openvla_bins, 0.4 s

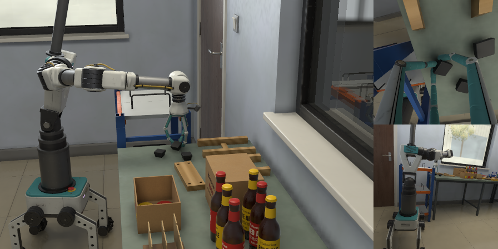R -34 88 2232, 1 94 34, -55 29 -79, 15, tips 0 -3 192, 19 1 196, -20 3 196. Base. Camera 1620, -1 -94 -34

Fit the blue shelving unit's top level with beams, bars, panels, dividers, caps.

124 96 122 126 128 120 54 128 124 130 127 130 128 129 130 128 128 128 128
